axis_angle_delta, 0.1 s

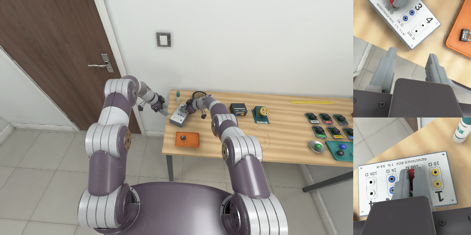R 667 11 74, 30 65 -70, 91 -41 1, 9. L 595 113 138, 15 -48 -86, -97 -26 -2, 46. Camera 11 6 850, 60 4 -80, 7 -100 0

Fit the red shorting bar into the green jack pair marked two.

right position: -0.1 0.0 -0.7; rotation: -0.83 0.56 0.03 0.8; gripper: 0.0
left position: 0.2 0.0 -0.1; rotation: 0.12 0.99 -0.08 0.1
